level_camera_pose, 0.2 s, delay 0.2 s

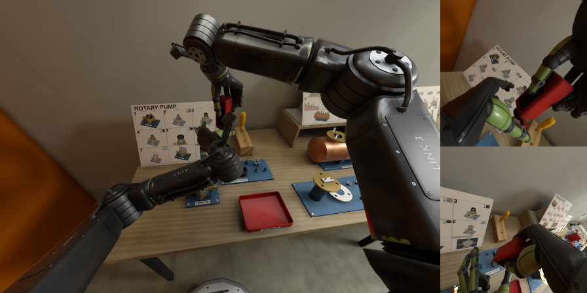R 11 224 456, 0 100 0, 54 0 84, 36, tips 14 21 124, 20 71 126, 4 72 126, -13 64 121, -28 87 110. L -7 299 449, 37 31 88, 92 0 -39, 96, tips 15 12 123, 24 -106 124, 6 -106 125, -10 -40 66, -21 -39 60. Base. Head -8 40. Camera 561, 0 65 76, 100 0 0
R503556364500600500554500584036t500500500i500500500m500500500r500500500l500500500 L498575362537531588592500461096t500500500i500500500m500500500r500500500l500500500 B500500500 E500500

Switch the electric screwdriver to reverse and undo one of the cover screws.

R503556364500600500554500584021t504537486i500476493m500485495l500502499 L495575364533531589594501465096
